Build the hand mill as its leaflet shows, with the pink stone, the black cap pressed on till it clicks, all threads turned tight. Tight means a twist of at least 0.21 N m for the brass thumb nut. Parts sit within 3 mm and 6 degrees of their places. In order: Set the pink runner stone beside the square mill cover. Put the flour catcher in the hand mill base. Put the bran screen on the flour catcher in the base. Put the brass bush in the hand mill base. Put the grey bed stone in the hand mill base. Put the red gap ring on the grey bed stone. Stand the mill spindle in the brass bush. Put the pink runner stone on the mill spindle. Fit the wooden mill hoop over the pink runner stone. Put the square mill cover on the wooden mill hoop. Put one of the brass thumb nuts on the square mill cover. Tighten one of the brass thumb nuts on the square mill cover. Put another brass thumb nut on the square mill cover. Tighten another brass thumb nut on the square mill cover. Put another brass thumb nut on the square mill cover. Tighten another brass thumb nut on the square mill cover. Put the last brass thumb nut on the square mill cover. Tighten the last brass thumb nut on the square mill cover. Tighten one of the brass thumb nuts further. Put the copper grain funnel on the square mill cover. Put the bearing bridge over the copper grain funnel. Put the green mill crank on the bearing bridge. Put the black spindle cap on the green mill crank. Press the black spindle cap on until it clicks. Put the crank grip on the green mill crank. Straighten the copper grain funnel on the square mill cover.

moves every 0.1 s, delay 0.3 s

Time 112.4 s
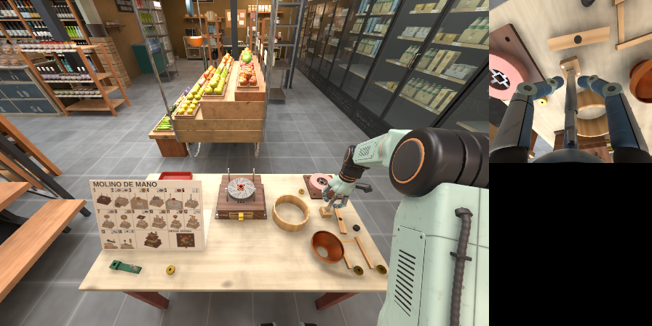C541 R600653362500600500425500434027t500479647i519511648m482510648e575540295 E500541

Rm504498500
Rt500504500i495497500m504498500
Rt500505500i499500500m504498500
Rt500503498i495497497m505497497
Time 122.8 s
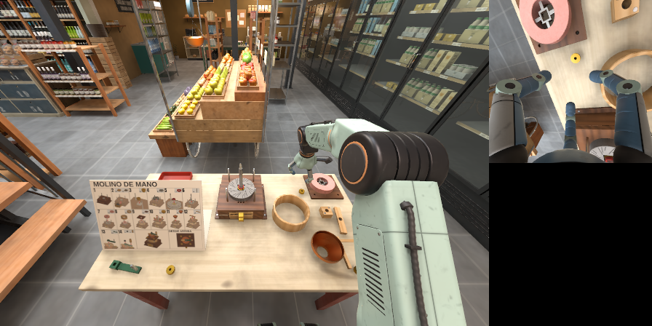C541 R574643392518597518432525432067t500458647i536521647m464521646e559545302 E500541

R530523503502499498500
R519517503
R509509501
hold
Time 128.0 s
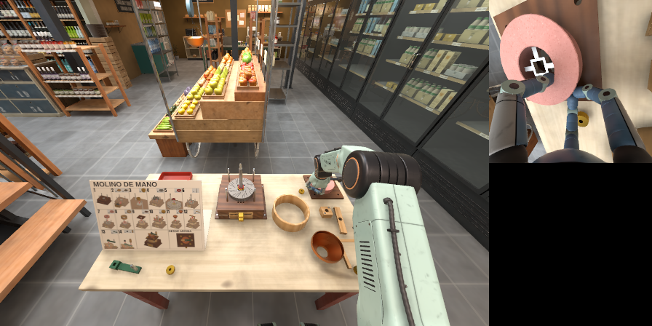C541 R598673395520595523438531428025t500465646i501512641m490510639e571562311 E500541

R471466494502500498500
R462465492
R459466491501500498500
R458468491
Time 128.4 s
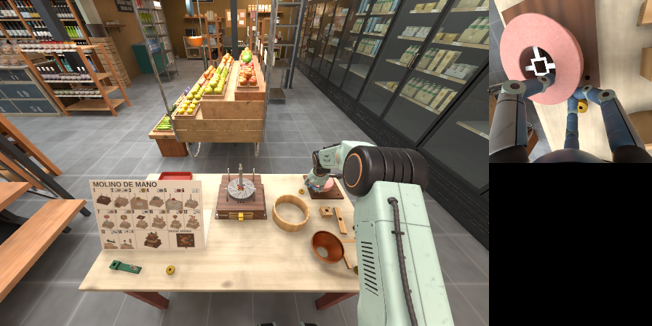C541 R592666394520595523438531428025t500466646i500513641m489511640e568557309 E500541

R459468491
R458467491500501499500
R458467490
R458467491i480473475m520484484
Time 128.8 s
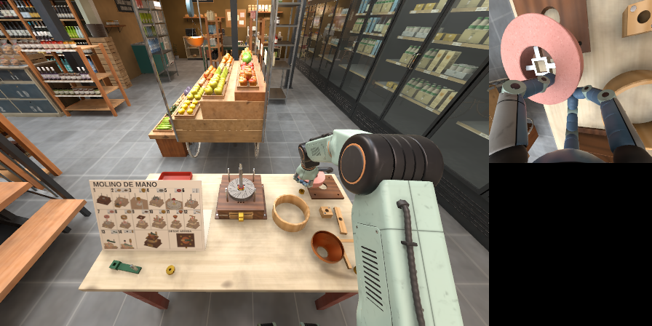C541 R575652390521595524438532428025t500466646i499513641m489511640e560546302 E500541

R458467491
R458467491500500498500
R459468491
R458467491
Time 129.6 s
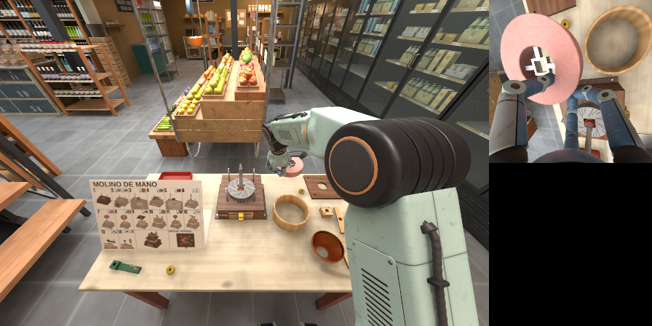C541 R539626381523595522438531428025t500466646i499513641m489511640e546533290 E500541

R458470490
R456473491
R453481490
R451491489
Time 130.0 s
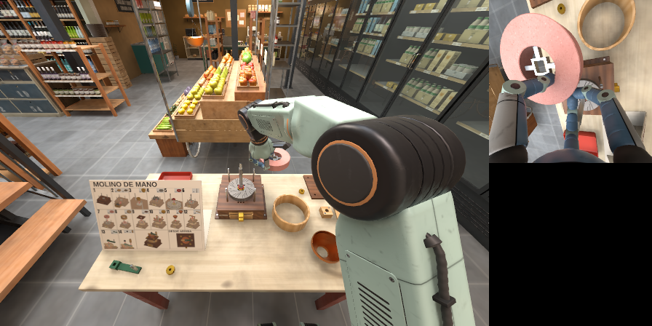C541 R520613377524595521438531428025t500466646i499513641m489511640e539531286 E500541

R453496489500501499500
R456497490i481472475m521484483
R466497493
R476498494
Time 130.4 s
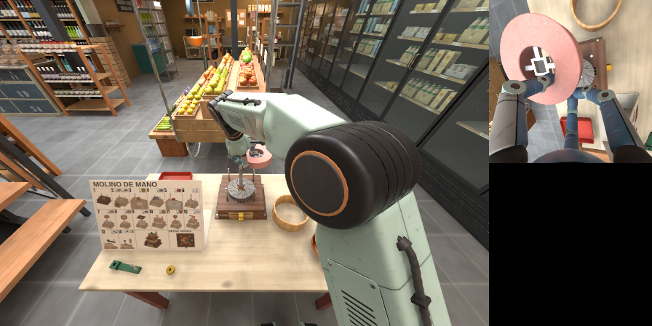C541 R500607372524595521438531428025t500466646i499512641m489511640e531533285 E500541

R488498497
R497497499
hold
hold
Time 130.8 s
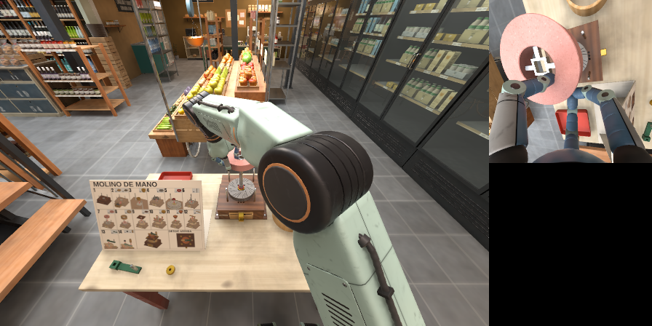C541 R487607369524595520437531429025t500466646i499512641m489511640e524538286 E500541

R500497499502500498500
hold
hold
hold
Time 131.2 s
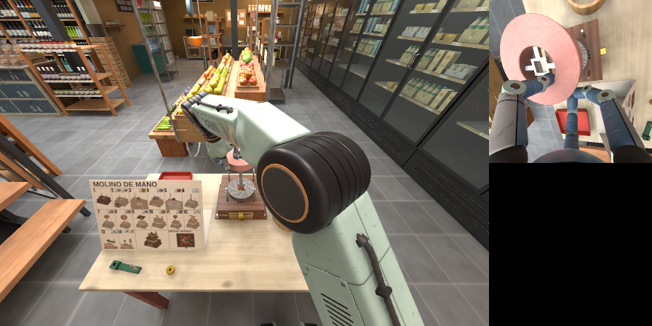C541 R486607369524595520437531429025t500466646i499512641m489511640e523538286 E500541

R501503499502497500500
R502510499503494502500
R503519498503495502500
R502527498502497501500
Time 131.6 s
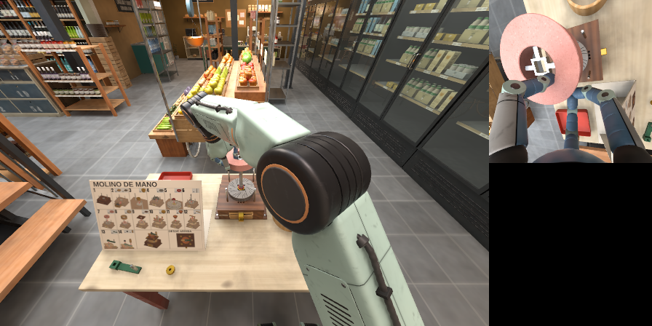C541 R486607369524595521438531428025t500466646i499512641m489510640e523538286 E500541

R500532499t499533485i480475475m521484482
R499534500
R500534499502500499500
R500533499
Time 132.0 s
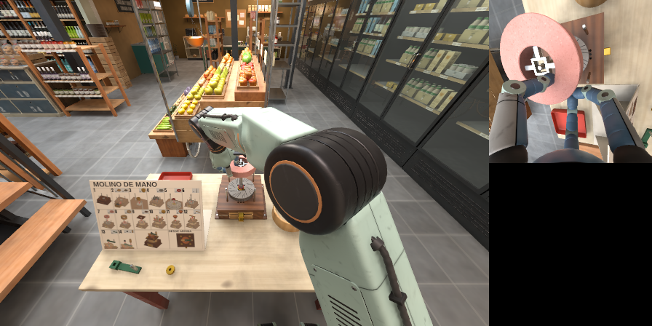C541 R487618369519595524441530425025t500466646i499512641m489510640e525536285 E500541

R500532499
R500531499t499533485i480475476m522484481
R500525499
R500516500
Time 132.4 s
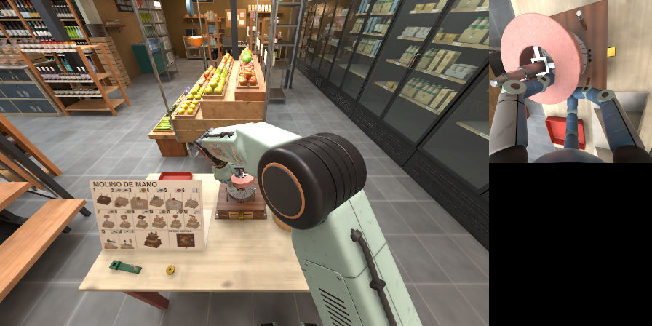C541 R487634369519595524441531425025t500466646i499512641m489511640e523539288 E500541

R500507499
hold
hold
hold
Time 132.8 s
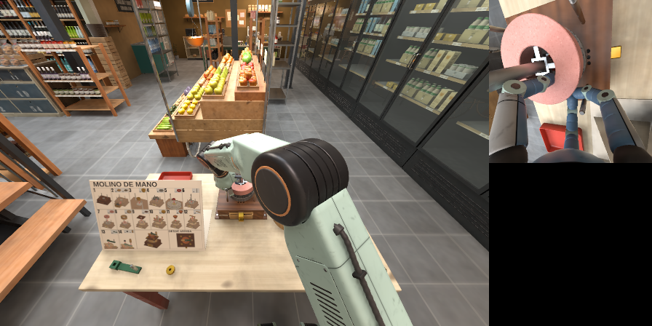C541 R487645368519595524441530425025t500466646i499513641m489511640e521544291 E500541

R500497500
R500498500t499532485i480476477m523484480
R500500499
R500501499502500499500
R500502499
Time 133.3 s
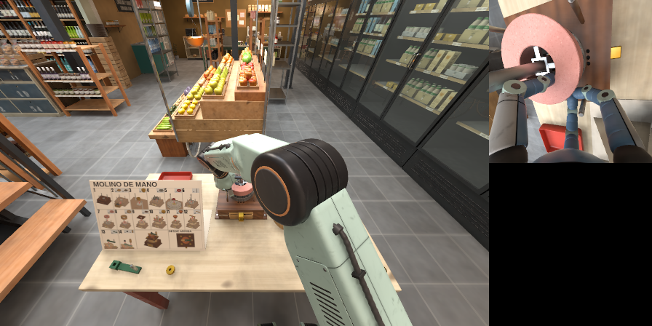C541 R487645368519595524441530425025t500467646i499512641m489511640e521544292 E500541

hold
hold
hold
R500500499
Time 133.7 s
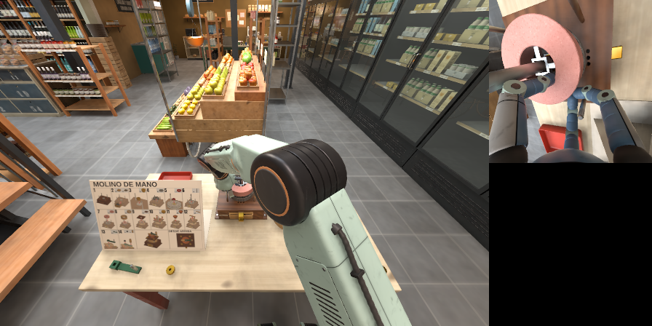C541 R487646368519595525441531425025t500467646i499513641m489511640e521544292 E500541

R500503500t499532485i479475474m524484479
R500504500
R500503499t499532485i480475476
R500501499
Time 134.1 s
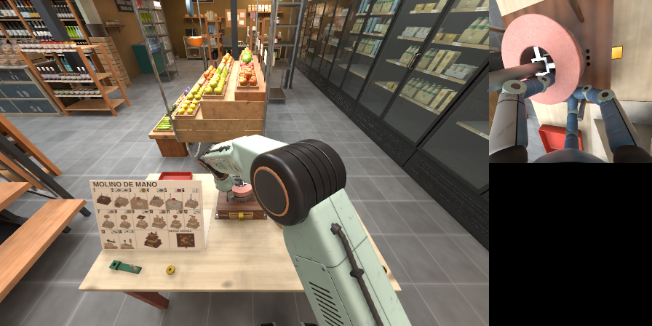C541 R487647368519595525441531425025t500467646i499513641m489511640e521544292 E500541

hold
hold
R500501500500499500500t500517495i488488490m513491491
Rt500501500i499500500m501500500
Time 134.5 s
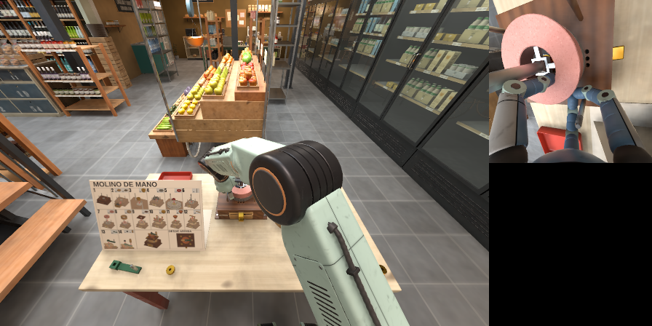C541 R487649368519595525441531425025t500466646i499513641m489511640e521545293 E500541

R500501500501500499500t500498500i502501500m498501500
Rt500496499i503502500m497502500
hold
Rt500497500
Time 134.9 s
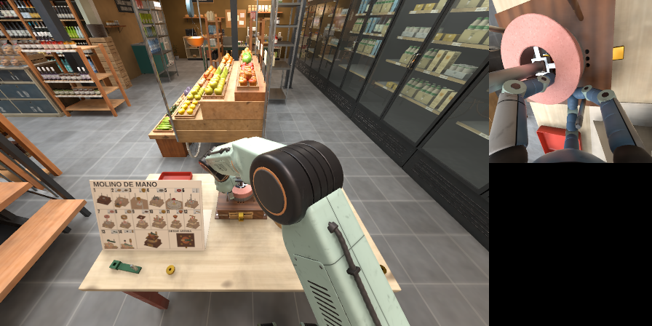C541 R487649369518595524441530425027t500466647i500513642m488511640e521545293 E500541

hold
Rt500497501
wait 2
R500488500i517496505m492500507
R499475500t500498501
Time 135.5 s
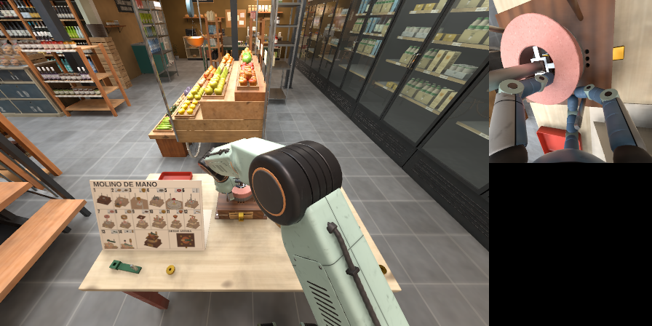C541 R487650368519595525441531425031t500464646i502515642m486513640e520545293 E500541

R498466498m494499505
R497460496t500499500m501498501
R495455494t500504499i497497498m504497498
R494453493t500515496i483490491m517491492
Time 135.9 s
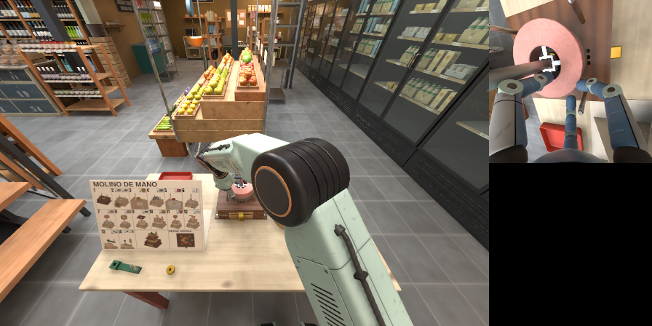C541 R487643368519595525442531425039t500462646i516511646m479513646e521543291 E500541

R498451494t500510501i501501501m501499501
R507454495499499500500t500509501
R524470490499497500500t500502501i505503503m497501502
R538491484499496500500t500513495i485491491m516491491
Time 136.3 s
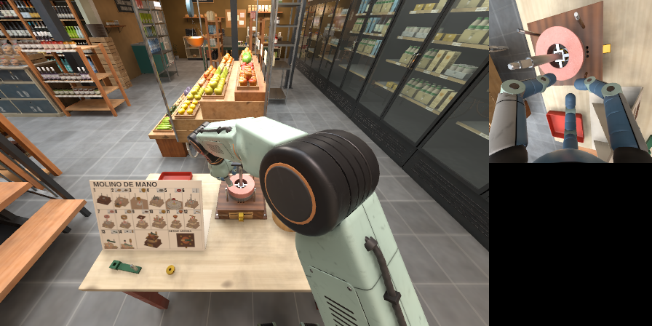C541 R485623366519595525442532425022t500470644i510506642m487508643e524536285 E500541

R543509482498495500500t500504500i502501500m498501500
R541521483498494500500t500506498i495497497m505497497
R539528484498494501500t500497503i511507505m489506505
R539530484498494501500
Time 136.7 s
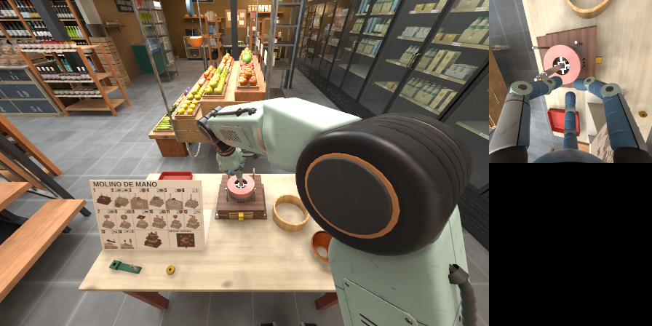C541 R496613361517595525445531422011t500480644i509505642m491505642e532528278 E500541

R539530484498493500500
R538531483498493500500
R538531483498493500500
R538531484498493500500
